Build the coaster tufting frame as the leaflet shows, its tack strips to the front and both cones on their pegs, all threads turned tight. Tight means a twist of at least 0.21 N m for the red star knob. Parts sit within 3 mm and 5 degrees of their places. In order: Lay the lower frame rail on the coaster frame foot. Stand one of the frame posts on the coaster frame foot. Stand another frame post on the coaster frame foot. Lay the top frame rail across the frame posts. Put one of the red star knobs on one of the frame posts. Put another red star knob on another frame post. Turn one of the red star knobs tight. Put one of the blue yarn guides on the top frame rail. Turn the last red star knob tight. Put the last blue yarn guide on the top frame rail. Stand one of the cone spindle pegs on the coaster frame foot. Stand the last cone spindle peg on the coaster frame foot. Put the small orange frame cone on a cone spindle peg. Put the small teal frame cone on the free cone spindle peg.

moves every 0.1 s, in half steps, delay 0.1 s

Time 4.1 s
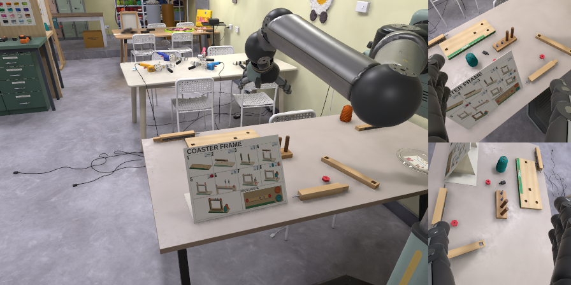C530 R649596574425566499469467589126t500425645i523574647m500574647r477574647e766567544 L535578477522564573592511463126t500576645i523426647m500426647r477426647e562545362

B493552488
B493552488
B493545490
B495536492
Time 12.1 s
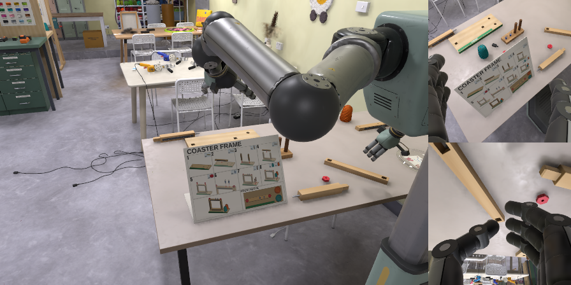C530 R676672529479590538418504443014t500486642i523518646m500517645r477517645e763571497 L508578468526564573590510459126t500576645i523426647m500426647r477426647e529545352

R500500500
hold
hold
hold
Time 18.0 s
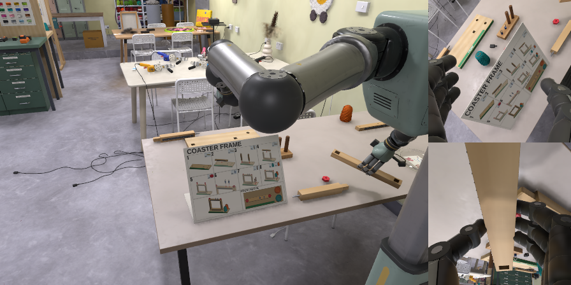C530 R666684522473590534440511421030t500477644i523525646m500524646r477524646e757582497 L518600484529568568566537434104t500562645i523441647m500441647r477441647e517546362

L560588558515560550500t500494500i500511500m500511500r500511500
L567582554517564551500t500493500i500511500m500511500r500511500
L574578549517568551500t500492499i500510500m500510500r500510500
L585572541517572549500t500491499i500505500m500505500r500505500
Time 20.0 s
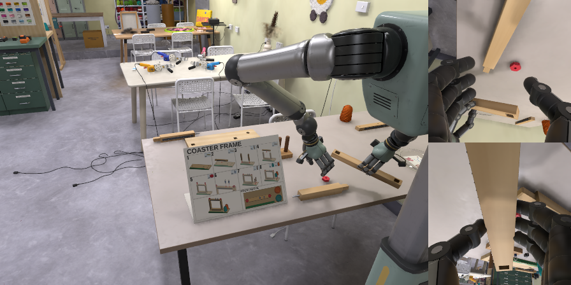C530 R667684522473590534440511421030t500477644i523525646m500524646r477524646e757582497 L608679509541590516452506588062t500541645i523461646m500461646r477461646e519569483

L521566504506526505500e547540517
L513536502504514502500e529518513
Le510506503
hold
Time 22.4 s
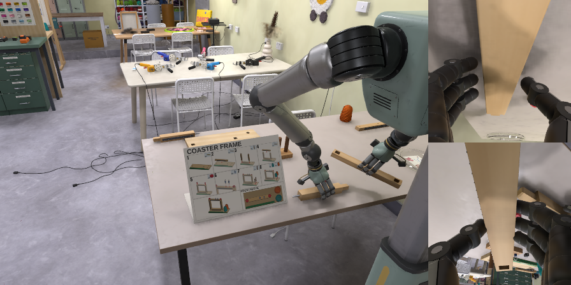C530 R667684522473590534440511421030t500477644i523525646m500524646r477524646e757582497 L618710512540591511473500596053t500536645i523466646m500466646r477466646e539591485

Lt500492500i500507500m500507500r500507500
Lt500493498
Rt500522492i500486496m500486496 Lt500499500
Li500504500m500504500r500504500
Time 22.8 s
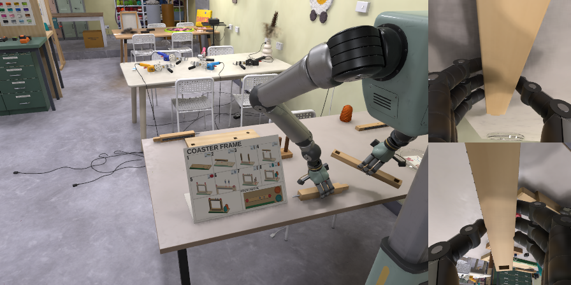C530 R667684522473590534440511421030t500477644i523525646m500524646r477524646e757582497 L618710512540591511473500596035t500526645i523474647m500474647r477474647e539591485

Lt500494499i500504499m500504499r500504499
Lt500483495i500509498m500509498r500509498
Lt500473489i500512496m500512496r500512496
Li500512496m500512496r500512496
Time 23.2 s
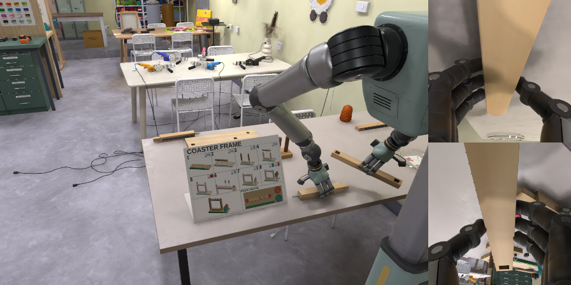C530 R667684522473590534440511421030t500476644i523524646m500524646r477524646e757582497 L618710512540591511473500596032t500525645i523476646m500476646r477476646e539591485

L499496497t500476490i500513496m500513496r500514496
L499482497t500477491r500513496
L498462499t500478491
L496436498t500479492
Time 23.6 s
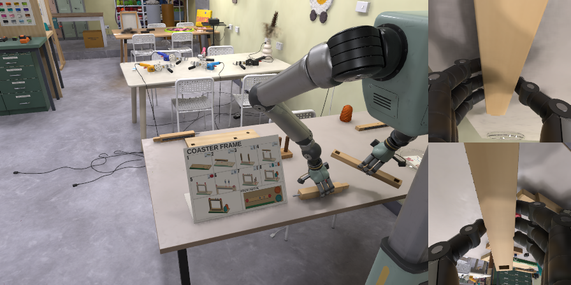C530 R667684522473590534440511421030t500476644i523524646m500524646r477524646e757582497 L618708512540591511473500596031t500524644i523476646m500476646r477476646e538590485

L490418493504500500500i500512497m500512497r500512497
L464416477512498504500
L436424458517496506500
L420436450519496507500e415452450
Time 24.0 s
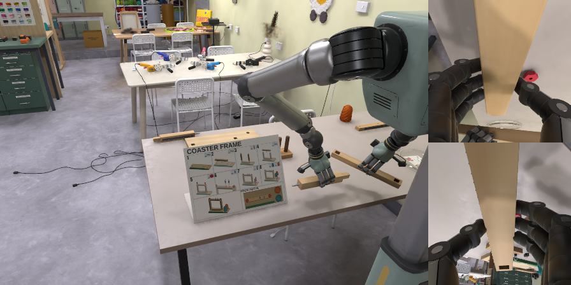C530 R667684522472590534440511421030t500476644i523524646m500524646r477524646e757582497 L613691509538591517472494596031t500524644i523476647m500476647r477476647e528582484

L423452452516496508500t500480493e427466440
L452472471510498507500e456486455
hold
L500500500500500500500
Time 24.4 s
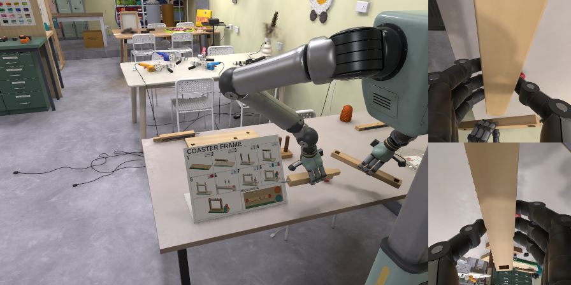C530 R666684522473590534440511421030t500476644i523524646m500524646r477524646e757582497 L600682501532591527470483594031t500524644i523476647m500476647r477476647e513575473

L503500499
hold
B499503500
B497509499
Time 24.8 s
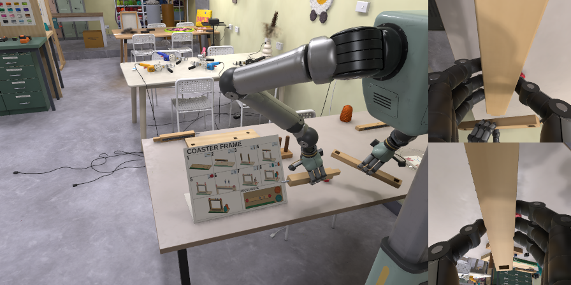C530 R667684522472590534440511421030t500476644i523524646m500524646r477524646e757582497 L600683502532591526470484594031t500524644i523476647m500476647r477476647e513575472

B496515497
B494521496
B492527495
B490533494
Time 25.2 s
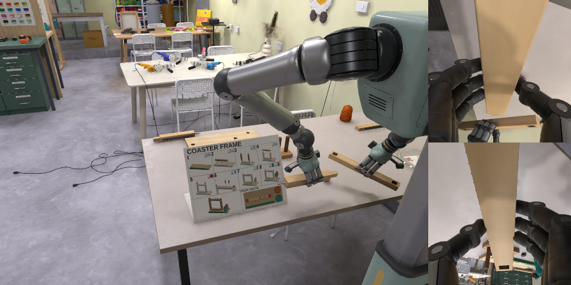C530 R661684518473590534439511422030t500476644i523524646m500524646r477524646e753582493 L594683498533591526471484594031t500524644i523476647m500476647r477476647e508575470

B489539493
B488543493
B486548492
B485553491
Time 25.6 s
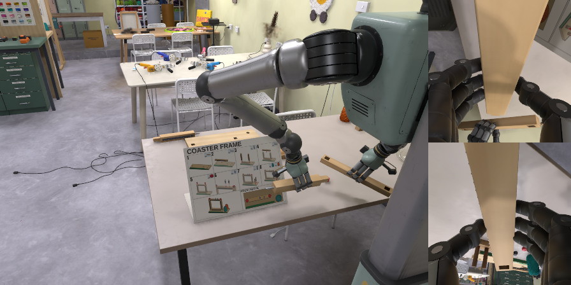C530 R648684507473590535437511423030t500476644i523524646m500524646r477524646e740582482 L581683489533591525473484595031t500524644i523476647m500476647r477476647e494575463

B484557490
B483559490
Lt500481493i500511497m500511497r500511497 B482562490
B481565489
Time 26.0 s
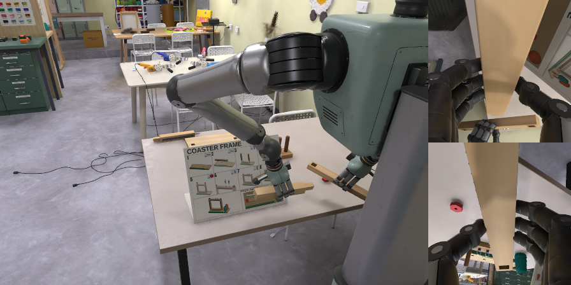C530 R628684493475590535435511425030t500476644i523524646m500524646r477524646e720582465 L560683477534591524476484596031t500524644i523476647m500476647r477476647e474575454

B481567488
B480568488
B480570488
B480570488
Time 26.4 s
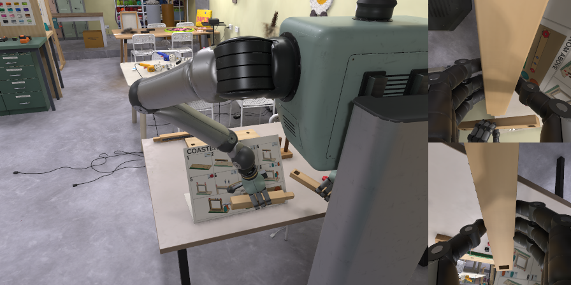C530 R605684477476590536432511427030t500476644i523524646m500524646r477524646e696582446 L536683463535591523479484596031t500524644i523476647m500476647r477476647e450575444

B480569489
B480569489
B481567488
B481566488
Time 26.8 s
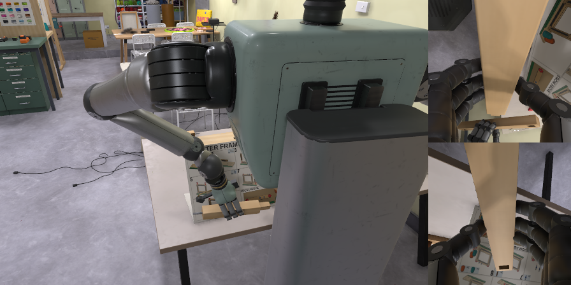C530 R579684461477590537430511430030t500476644i523524646m500524646r477524646e669582427 L511683450536591522483484597031t500524644i523476647m500476647r477476647e424575433

B482563489
B483560490
B484558490
B485552491
